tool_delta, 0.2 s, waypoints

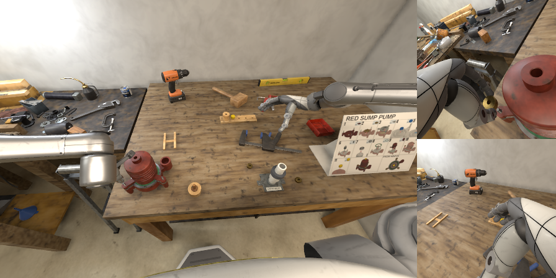R 257 426 483, -59 79 -18, -31 -1 95, 104, tips 8 -18 128, 25 121 130, 6 121 130, -12 122 126. L -355 550 274, 5 100 7, 86 0 -50, 20, tips 15 -32 134, 26 -68 135, 7 -68 135, -11 -46 60. Base. Camera 689, 0 76 65, 100 0 0

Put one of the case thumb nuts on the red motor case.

R500500500500500500500t500500500i500500500m500500500 L500500507500500500485t497487496i499508497m500505498r500501501 B500500500
